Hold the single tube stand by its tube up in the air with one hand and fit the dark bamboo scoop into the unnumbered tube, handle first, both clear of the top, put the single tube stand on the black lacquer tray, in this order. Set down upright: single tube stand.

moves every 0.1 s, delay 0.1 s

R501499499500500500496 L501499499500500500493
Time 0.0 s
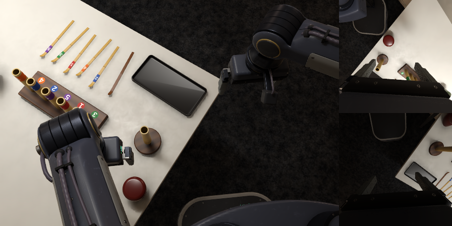C571 R543666322500600500400500490110e607591280 L461664276500600500400500490110e494581210

R498501498498502501500 L501501504500501500500
R492503496495505503489 L500505511500502500482
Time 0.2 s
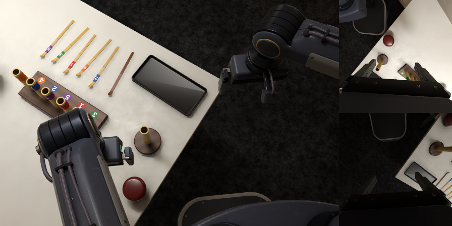C571 R543666322500600499400500491110e607591280 L461664277500600500400500491108e494581210

R486506494492509505500 L498509520501504500500
R482508493490512506493 L497512527501506500487
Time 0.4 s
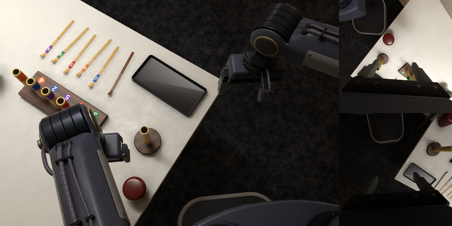C571 R540667321496600494400496497099e606592282 L460666281500600500400500493092e492581214

R479509491489514507500 L497513530501507500500
R478509491488514507494 L497514531501506500489
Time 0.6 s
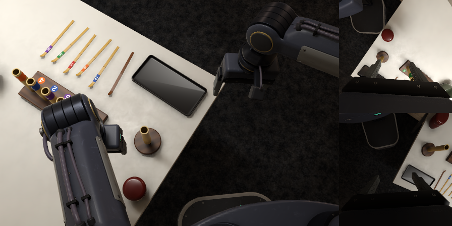C571 R534670319489598485401491510087e604594284 L459670289501600501400501499073e489581220

R478509491488514508500 L497513531502506500500
R479509492488513508493 L497514531502506500489
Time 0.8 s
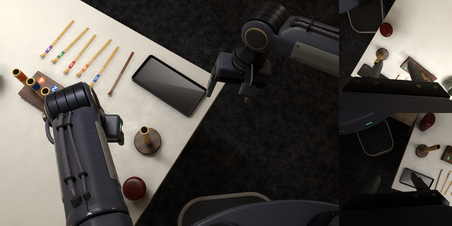C571 R531671318484597479402488518086e603597287 L459672294501600501400501502069e486582226

R479508492488514508500 L497514531501506500500
R478508491488514507493 L497514531501507501488
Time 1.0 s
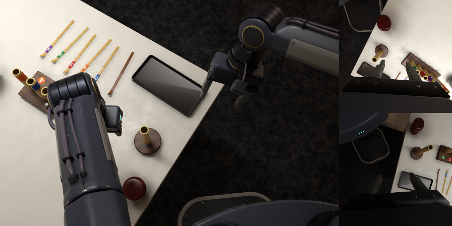C571 R526673316477593473405485529079e603599289 L458675301501600502400501507058e483584233

R477508492488514508500 L497513531501507501500
R478508492488513508493 L497513530502506500489
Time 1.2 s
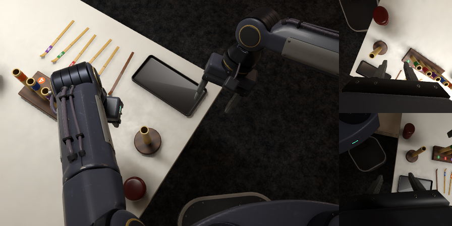C571 R521675315469589468410483540072e602601291 L457678307501600502401500512046e481586239

R478508493488514508500 L497514531502506500500
R478507493488513507500 L496514530501506500500
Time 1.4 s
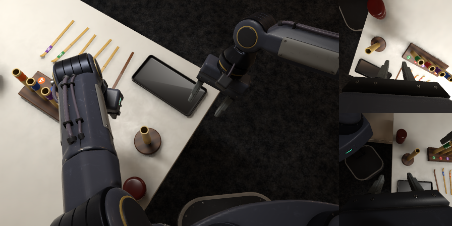C571 R515677313459583463417482552065e602603293 L456682315501600503401501517035e479588244

R478507493488514507500 L497515531501507500500
R478507493488514508500 L497515531501506500500
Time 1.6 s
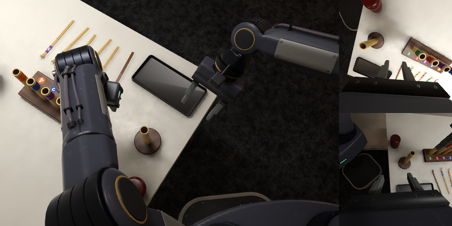C571 R511679312453579461421483559065e601605295 L455685320502600503402501521035e477592251

R479507493488514508500 L497514529502506500500
R478507493488514508500 L497515529502506500500
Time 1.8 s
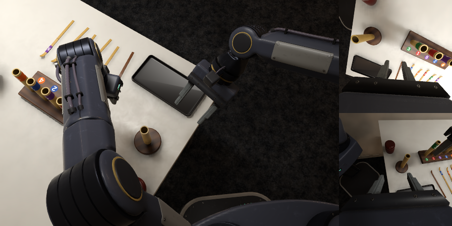C571 R507680311445573459429484568065e602608297 L455688327502600504403501525035e475595257

R479507494488513507500 L497515529501506501500
R478507495488514507500 L497515530501506501500
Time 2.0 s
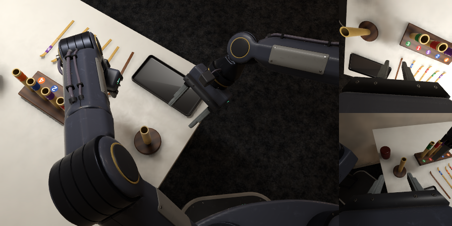C571 R502682310438566459436487576065e602610299 L454691333502600505404501529035e474599262

R478507495488514507500 L497515531501506500500
R479507494488514508500 L497516530502506500500
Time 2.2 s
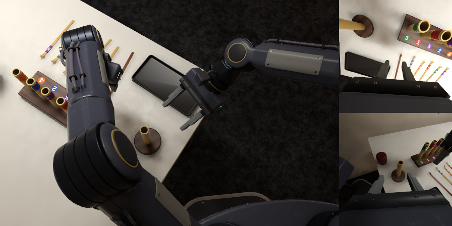C571 R496684309429558460447493585065e601614302 L453695341503600505406501535035e473604268

R481506495489512507500 L497514526502506500500
R485504496492510506500 L498511521501505500500
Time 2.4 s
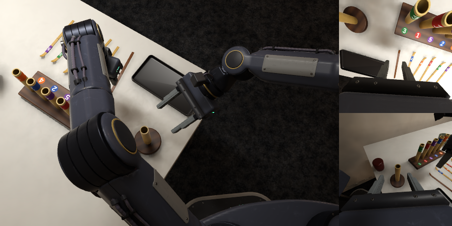C571 R493685308424553462453496588065e602617304 L452698345503600506407500538035e472609272

R489503497494507504500 L499507515
R495502498496504503500 L500504509501501500500
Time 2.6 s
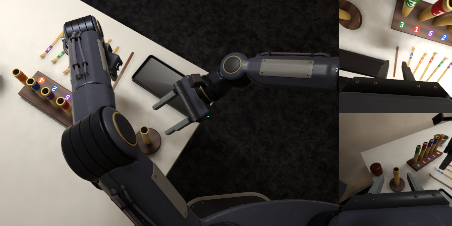C571 R490686307420549464458499591065e602620306 L452700349503600506408501540035e472612276

R498499499 L501501504501501501500
R500499498500501501500
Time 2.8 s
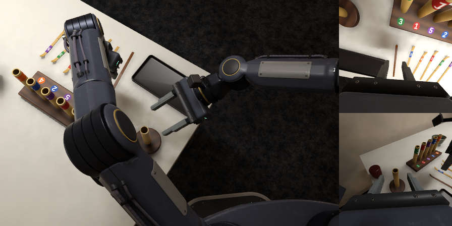C571 R489686307419547464460500591065e602621306 L452701350503600506409500541035e472613276

L501499499
hold
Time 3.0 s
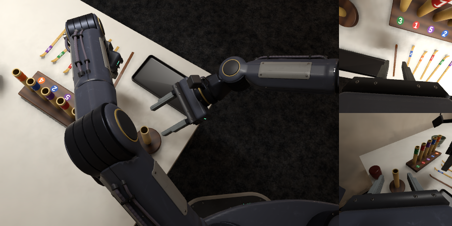C571 R489686307419547465460500592065e602621306 L452701350502600506409500541035e472613276

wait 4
R502498498 L502498498
hold
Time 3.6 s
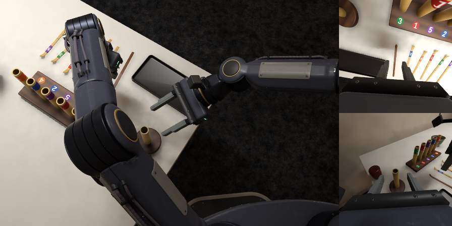C571 R489686307419547465460500592065e602621306 L451701350502600506409500541035e472613276

hold
hold
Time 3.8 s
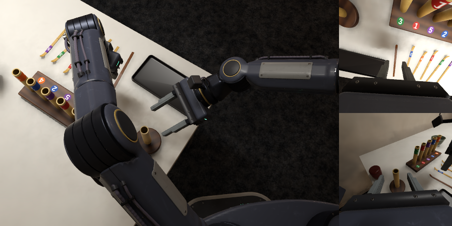C571 R490686307419547465460500592065e603620306 L452700350502600506409500541035e472612276

R496507497500500500496 L501509500500500500483
R489516494500500500490 L501521500
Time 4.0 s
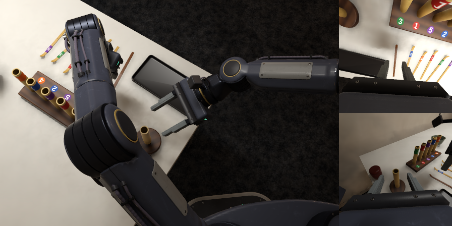C571 R489687307419547465460500592065e602621306 L452701350502600507409500541035e472613276

R483525491 L501534499
R480528490500500500487 L500539499
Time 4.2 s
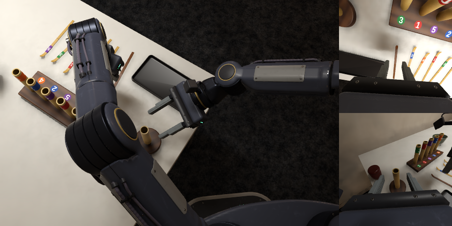C571 R484693305419547465460500592050e598625308 L452710350503600506409500541018e471616278

R480529489 L501540499
R481526490500500500495 L501536499
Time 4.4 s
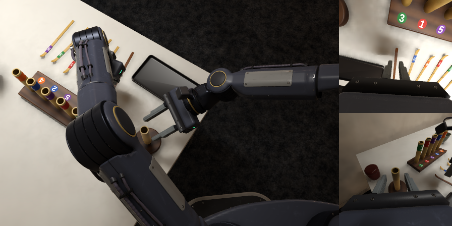C571 R480700303419547464460500591045e594630308 L452719350503600506409500541018e470620280

R488518493 L501523499
R492512495 L501514499
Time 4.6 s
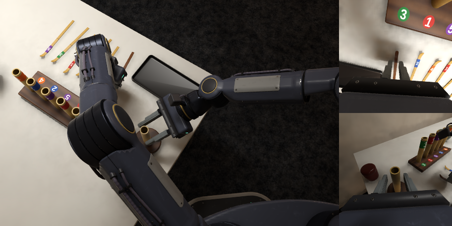C571 R478703302419547464460500591045e591634309 L452723350503600506409500541018e469623282

R496506497 L501506499
R498502498 L500502499
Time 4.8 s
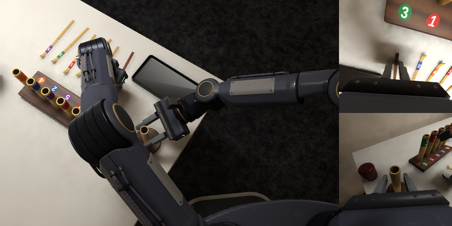C571 R476704301419547464460500592045e589635309 L452725350503600506409500541018e469624282

hold
R501500499 L501499500
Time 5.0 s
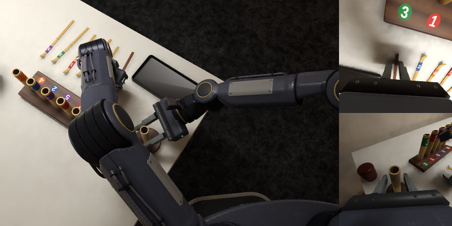C571 R476705301419547464460500592045e589635309 L451725350503600506409500541018e469624282

hold
hold
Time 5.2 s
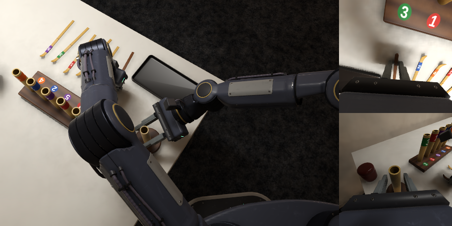C571 R476705301419547464460500592045e589636309 L452725350503600506409500541018e469624283

R501499499500500500460 L501499499500500500490
R501499499500500500460
R501499499501500500460
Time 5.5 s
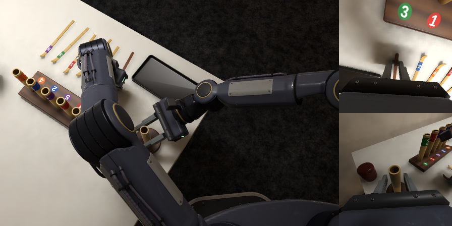C571 R476705301419547464460500592045e589636309 L452725350503600506409500541018e469624283

hold
R501499499500500500462
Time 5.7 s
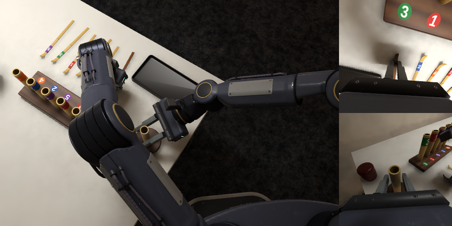C571 R476705301419547465460500592025e589635309 L452725350503600506409500541009e469624283

hold
L501499499500500500497
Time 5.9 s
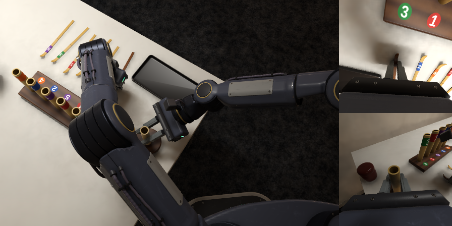C571 R476705301419547465460500592024e589635309 L452725350503600506409500541009e469624283

hold
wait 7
R501491499e504499501 L501489498
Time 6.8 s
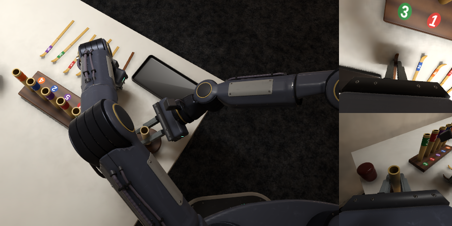C571 R476705301419547465460500592024e589635309 L452725350503600506409500541009e469624283

R502483499e504492499 L502479497500499499500
R504477502 L506469496498495496500
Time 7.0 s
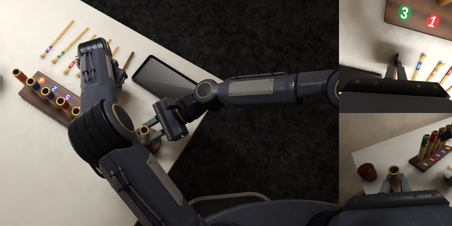C571 R476702301419547465460500592024e590634309 L452721350503600506408500540009e469622281

R506476506500501501500 L510467494495491493500
R511478515 L513466493493488490500
